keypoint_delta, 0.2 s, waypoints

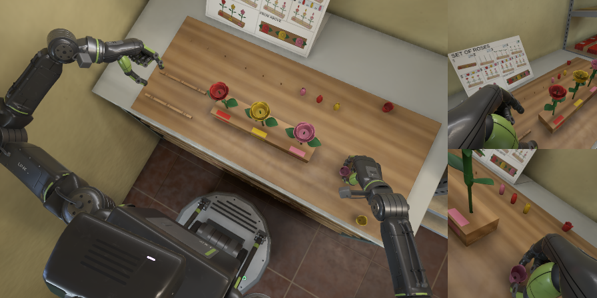R 246 978 136, -25 97 5, 17 0 98, 15, tips 15 26 125, 15 69 126, 6 43 74, -10 40 66, -21 39 60. L -304 749 388, 40 85 -35, -73 7 -68, 31, tips 15 -15 125, 15 -79 126, 6 -44 74, -10 -40 66, -22 -39 59. Base. Camera 1017, -13 97 22, 99 14 0

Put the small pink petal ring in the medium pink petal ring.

R500499499503501517498501488t500505499i500496500m500500497r500500497l500500498 L501500501498500499498500499t500500500i500500500m500500500r500500500l500500500 B500500500
